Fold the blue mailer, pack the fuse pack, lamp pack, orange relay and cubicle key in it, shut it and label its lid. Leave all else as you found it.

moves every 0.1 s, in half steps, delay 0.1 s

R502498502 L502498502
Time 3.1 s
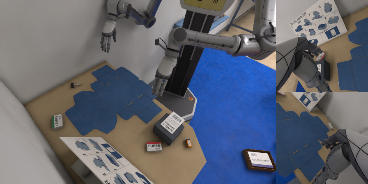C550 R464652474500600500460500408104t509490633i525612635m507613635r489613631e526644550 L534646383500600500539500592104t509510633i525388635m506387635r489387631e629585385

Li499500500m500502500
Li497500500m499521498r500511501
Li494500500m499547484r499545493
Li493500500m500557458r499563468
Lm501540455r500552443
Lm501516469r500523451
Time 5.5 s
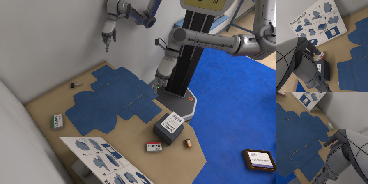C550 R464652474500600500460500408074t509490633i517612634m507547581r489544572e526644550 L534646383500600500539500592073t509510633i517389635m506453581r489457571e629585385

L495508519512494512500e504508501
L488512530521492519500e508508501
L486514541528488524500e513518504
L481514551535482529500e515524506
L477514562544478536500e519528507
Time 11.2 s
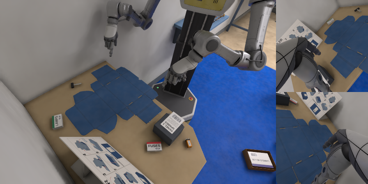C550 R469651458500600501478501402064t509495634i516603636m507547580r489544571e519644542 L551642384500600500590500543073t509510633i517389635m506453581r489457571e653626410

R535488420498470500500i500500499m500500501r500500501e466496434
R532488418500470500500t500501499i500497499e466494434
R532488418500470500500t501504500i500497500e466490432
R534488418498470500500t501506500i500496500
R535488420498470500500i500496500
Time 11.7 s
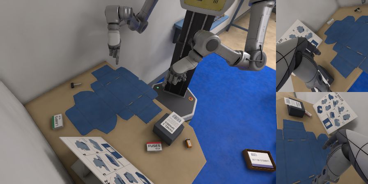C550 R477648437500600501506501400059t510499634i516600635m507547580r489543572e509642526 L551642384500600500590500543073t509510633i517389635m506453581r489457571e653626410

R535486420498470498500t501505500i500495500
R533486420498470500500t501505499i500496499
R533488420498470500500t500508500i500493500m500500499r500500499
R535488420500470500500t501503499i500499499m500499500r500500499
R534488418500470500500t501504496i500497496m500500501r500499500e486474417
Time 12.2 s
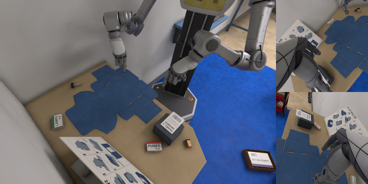C550 R485646415500600500533500405046t512508633i516592635m507547580r489543571e502638508 L551642384500600500590500543073t509510633i517389635m506453581r489457571e653626411

R534488418498470500500t501503495i500498495m500500501r500500501e492472416
R535488420498470498500t501503495i500497495
R535486420498470498500t501504495i500496495
R533486420498470500500t500506499i500494499m500500499r500500499
R533488420498470500500t501514498i501486498m500500497r500500497
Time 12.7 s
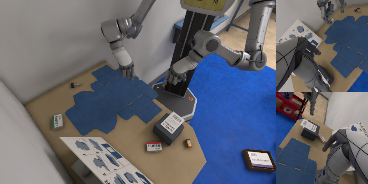C550 R494644394500600501557500418036t513514627i517587628m507547581r489543572e498629488 L551642384500600500590500543073t509510633i517389635m506453581r489457571e653626411

R532488427498472500500t500500498i499499497m500500499r500500499
R522490454498484500500t500498496i499502496m500500501r500500501
R510494484t499498499i500504500m500500501
R502498502498500500500t500510499i501490498m500500498r500500498
Rt500500499i500500499m500500501r500500501
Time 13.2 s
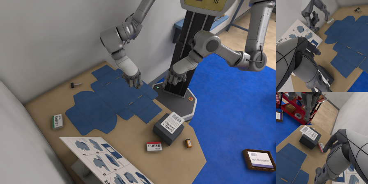C550 R499642378500600500572500430030t514519623i516582625m507547580r489543571e498621473 L551642384500600500590500543073t509510633i517389635m506453581r489457571e653626411

R501498504t500502499i501497497m501500500r500500499
Rt499495499i499506500m500500501r500500501 B501503495
B503510485
B505517473
B507524463
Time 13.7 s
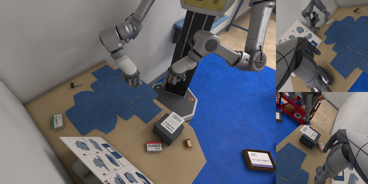C550 R498642380500600500570500429028t515520622i516581624m507547580r489543571e498621474 L550642384500600500591500542073t509510633i517389635m506453581r489457571e653626409

B509530453
B512536444
B514541436
B515546429
B516548424
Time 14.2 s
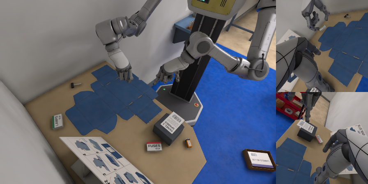C550 R488642390500600500557500418029t515519622i516582624m507547580r489543571e505621483 L540642385500600500597500525073t509510633i517389635m506453581r489457571e646626391

B518550420
B518552418
B518553417
B518552418
B518551420
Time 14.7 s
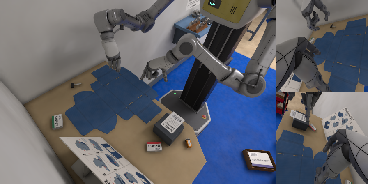C550 R477642410500600500531500405029t515519622i516582624m507547580r489543571e519621494 L525642390500600500600500496073t509510633i517389635m506453581r489457571e628626366

B517549424
B516545429
B514540436
B511535444
B509530453
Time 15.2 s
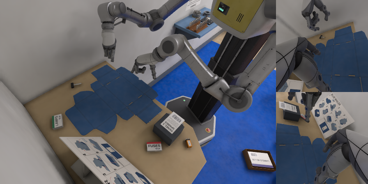C550 R471642430500600500504500400029t515519622i516582624m507547580r489543571e535621500 L513642398500600500595500470073t509510633i517389635m506453581r489457571e605626348

B507524463
B505518473
B503510484
hold
hold
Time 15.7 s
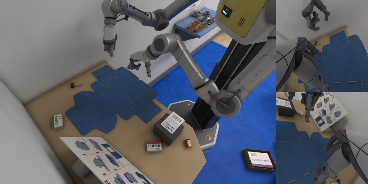C550 R471642439500600500492500400029t515519622i516582624m507547580r489543571e542621502 L508642403500600500591500458073t509510633i517389635m506453581r489457571e594626342

hold
hold
hold
hold
R502500498 L502500498
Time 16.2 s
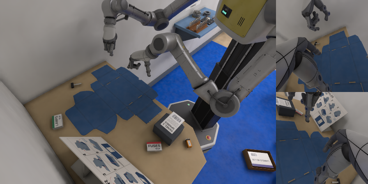C550 R471642440500600500492500400029t515519622i516582624m507547580r489543571e542621502 L508642403500600500591500458073t509510633i517389635m506453581r489457571e593626342

R502508500e497506496 L502508500e498508500
R504518501e497520496 L504520501e498520500
R504532501e496532499 L504532501e496534501
R502542500e496540499 L502542500e498542500
R502552500e497544496 L502552498e500546502
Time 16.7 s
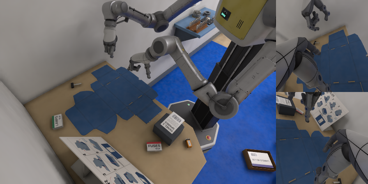C550 R471646440500600500492500400029t515519622i516582624m507547580r489543571e542625502 L508646403500600500591500458073t509510633i517389635m506453581r489457571e594630342

R502550500e499544496 L502552500e500546502
R504548499e497542496 L502548500e500544502
R504540499e495540497 L502540500e498542500
R504538499e495540497 L504538499e496540501
R502540500e495540497 L504540499e496542501
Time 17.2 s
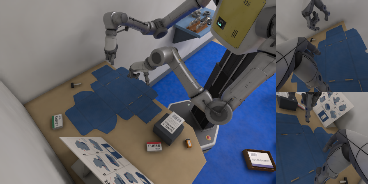C550 R471659440500600500492500400029t515519622i516582624m507547580r489543571e543637502 L508659403500600500591500458073t509510633i517389635m506453581r489457571e594643342

R502542500e495540497 L502542500e496542501
R502540500e495540497 L502540500e496542501
R502542500e497542496 L502542500e498542500
R502540500e495540497 L502540500e498542500
R504540499e496540499 L502542500e498542500
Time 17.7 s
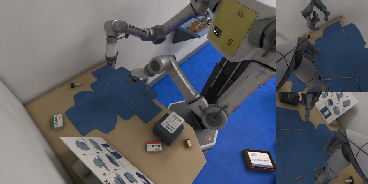C550 R471670440500600500492500400029t515519622i516582624m507547580r489543571e543649501 L508670403500600500591500458073t509510633i517389635m506453581r489457571e594654342

R502540500e496540499 L502540500e498542500
R502542500e497542496 L502542500e498542500
R502538500e495540497 L502538500e496540501
R502528500e493536497 L502528500e492538499
R502516500e493524497 L504516499e494524499
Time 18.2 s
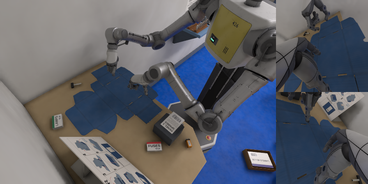C550 R471682440500600500492500400029t515519622i516582624m507547580r489543571e543660502 L508682403500600500591500458073t509510633i517389635m506453581r489457571e594665342

hold
hold
hold
L502500500
hold
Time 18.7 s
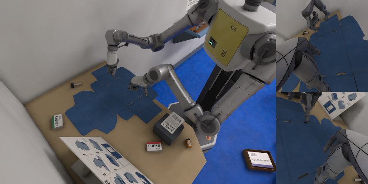C550 R471684440500600500492500400029t515519622i516582624m507547580r489543571e542663501 L508684403500600500591500458073t509510633i517389635m506453581r489457571e593668342

R502500500 L500502500t500497501i499501501
R502504502 L502506502
R504510501 L502510502t501495501i500503501
R503512504 L502512502t500497501i500504502m500500499
R502512502 L502514502t500490502i500513503m500500497r500500498
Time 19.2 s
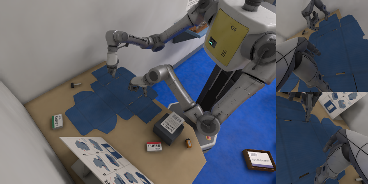C550 R471685440500600500492500400029t515519622i516582624m507547580r489543571e543664502 L508685403500600500591500458068t509506634i516391635m506453581r489457571e594669342

R502514502 L502514502t500500499i500502500m501500500r500500501
R502514502 L500512502t500500499i500500499m500500501r500500501
R503514504 L500512502t500502498i500498498r500500501
R503516504500502500500 L502514502t500497499i500502499
R503516504 L502514502500502500500t501496500i500504500
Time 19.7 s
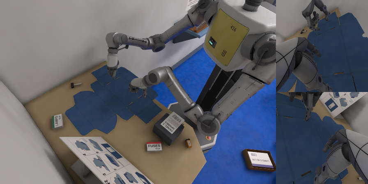C550 R471689441500600500492500400029t515519622i516582624m507547580r489543571e544665502 L507689404500600500591500458061t510503634i516398636m507453580r489457572e595670343

R502516502 L502512502t501494500i500505500
R502516502 L502512502t501494500i500505500
R502516502 L502512502t501495500i500504499
R503512504 L500512502t501494498i500505497
R503512504 L500512502t501494496i500506495
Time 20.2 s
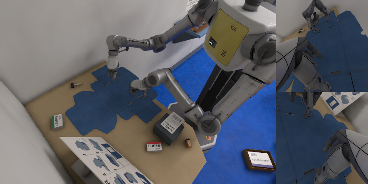C550 R471694442500600500491500400029t515519622i516582624m507547580r489543571e545666503 L507693404500600500590500457049t511494634i516405635m506453580r489457571e596671343

R502512502 L502512502t502494495i500505495
R502510502 L502512502t501495495i500505495
R502508502 L502514502t501495495i500504496
R500508502 L502514502t500492499i500508499m500500499r500500499
R502508502 L502512502t500501500i500500499m501500500r500499500
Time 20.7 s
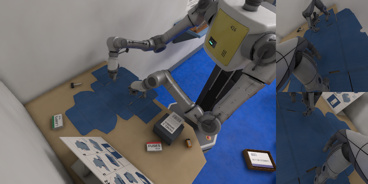C550 R471697442500600500491500400029t515519622i516582624m507547580r489543571e546667503 L507697405500600500590500457035t514484626i516415627m506453580r489457571e597672344

R502512502 L500516500t500499497i500502496m501500500r500500501
R502520500 L502522500t501499495m500500501r500500501
R502524500 L502526500t500495499i500504499m499500500r500500499
R502522500 L502524500t501487499i502512498m500500497r500500497
R504516499500504500500 L499516496500504500500t500500499i500499500m499500500r500500499
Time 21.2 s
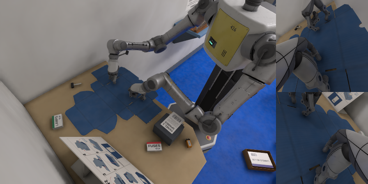C550 R470702443500600500491500400029t515519622i516582624m507547580r489543571e547667503 L507702405500600500590500457029t514481623i517419624m507453580r489456571e599673345

R508512499500508500500 L497512490500508500500m500500501r500500501
R512512498502512500500 L491510481500512500500
R518510495502516500500 L490510473500516500500t499503500i498493501
R521510493502520498500i500501501 L489508467500520500500t499503501i498494502
R525510492502520498500t500499500 L489508463500520500500i498494502
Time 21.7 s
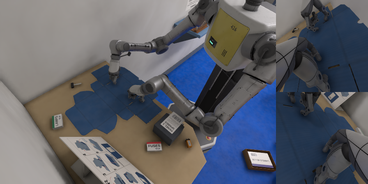C550 R472702442499600500481499402029t515519622i517581623m507547580r489543571e550670503 L506703402500600500586501448027t515480621i517420622m507453580r489456571e598671341

R527510488502522500500 L488508459500522500500i499494502
R530510485500524500500 L490508457500522498500t500502501i499495502
R532510481500524498500t500502501i499503502 L490510457500524498500t500502502
R533510477502524498500t500503501 L492510457500524498500
R536510472502524498500e542528470 L493510454500522498500
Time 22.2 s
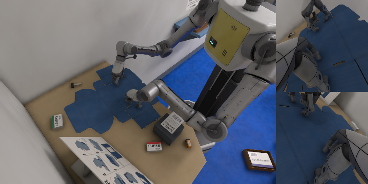C550 R478702439499600499462499408032t514517622i517581623m507547580r489543571e558676501 L502702393499600501573501432030t515481622i516417623m507453580r489456571e595664332

R538510470502522498500t500504500i499503502e541526474 L497510454500520500500i499497502
R540510468500520498500t501505500e533518491 L503510453500520500500
R543510465500518498500i499503502e528514500 L510510456498518498500
R544510469502516498500t501506500i499504502e528514500 L515512463498514498500i499498502
R550510470500514498500e529514506 L516512469498512498500i499501502
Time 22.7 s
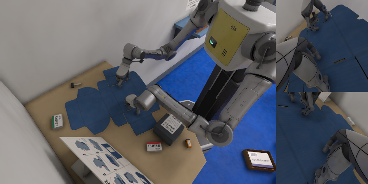C550 R486702434499600500447500416034t514514623i517581623m507547580r489543571e566681498 L502702383499600500560501420032t514481622i516414623m507453580r489456571e594657324

R547512479500516498500t501509500e528514512 L515512478500514498500
R537512490500516498500t502510499 L506512489500514498500i500501502
R524510498500512498500t502510499 L500512500500510498500
R514508500t502510499 L500510502i500500501
R508500497t502510499 L502502502498502498500t500499501
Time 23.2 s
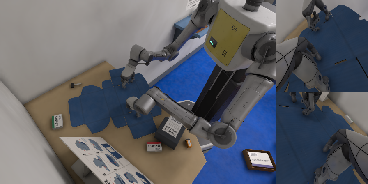C550 R493702432499600499439499421032t514517623i516584624m507547580r489543571e572684501 L503702380499600501552501415032t514484622i516418624m507453580r489456571e594654321

R505486495502504498500 L502486502t500498501
R506464497502502498500t501506500i500500501 L504466501t500495500i500502500m500500499r500500499
R508440503498498500500t500501500i501494499m500500499r500500499 L510442497502500502500t500492499i501507498m500500496r500500497
R520436523490486503500t499500500i501491497m500500497r500500497 L529436488509500505500t500491498i501508497r500500497
R542452550479468509500t499495500i500499500m500500501r500500501 L556446471520500511500t500502499i500497499m500500502r500500501
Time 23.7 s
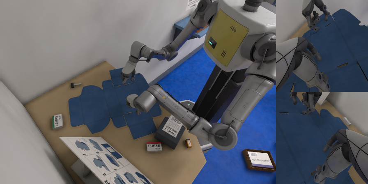C550 R494694432499600498440498420025t515524623i516582624m507547579r489543570e570683501 L504694379499600501552502415024t515477623i517422623m507453578r489456569e594651319

R557468572471452512500i500503500 L579460458527500516500m500500503
R562474580468446513500m500500502r500500502e553496609 L588468453531500518500i499495501
R555478573467452511500 L581474458529500516500
R543484558473460508500 L565482464524500515500
R528492540481472507500 L543488475518502510500
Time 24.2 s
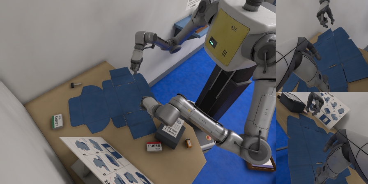C550 R508686448494596473476472407030t514519623i517583624m507547580r489543572e581682523 L523684370485596524550528418029t515481622i516418623m507453580r489456571e619652306

R513496520 L521494489
hold
hold
L502500500
hold
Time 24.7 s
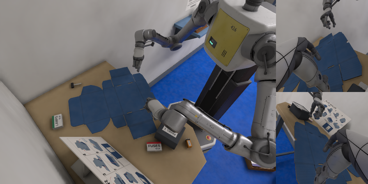C550 R510685451494594466485466407030t514519623i517583623m507547580r489543572e584681530 L526683368482594529548534419030t515481622i516418623m507453580r489456571e627652303

hold
R505498503 L502500502
hold
hold
L502500502
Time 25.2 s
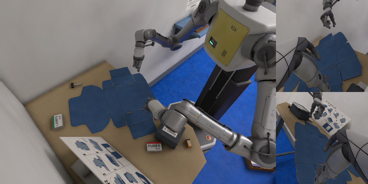C550 R510685452494594466485466407030t514519623i517583623m507547580r489543572e584681530 L526684368482594529548534419030t515481622i516418623m507453580r489456571e627652303

hold
R500502500500498500500 L503502504500498500500
R490520503500492500500 L507520509500494500500
R481544507500488500500 L515544518500488500500
R471562510500484500500 L520560525500484500500
R469566511500482500500 L522564529500482500500
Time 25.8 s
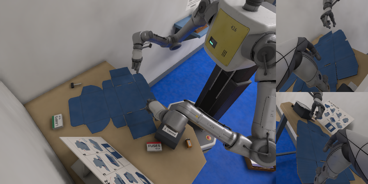C550 R508691452497594466491466406030t514519623i517583623m507547580r489543572e582680531 L528690370481594528553534422030t515481622i516418623m507453580r489456571e630655305

R473556510500484500500 L520556523500484502500
R481542509500488500500 L517544520500488502500
R492524501 L509524517
R501508492 L501506518
R502492490e498504488 L498498512
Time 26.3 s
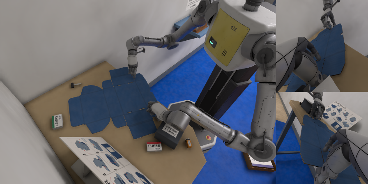C550 R503703454501594466501466406030t514519623i517583623m507547580r489543572e577678530 L531701375478594526560535428030t515481621i516418623m507453580r489456571e638664312

R503480493t500501499e497502490 L499492508500498500500
R505462491t501503499 L499476508t500498501
R508448487 L498458512t501497500
R511440480t501506500 L495446521t501495500
R514442472t501507500 L490444530t501493500
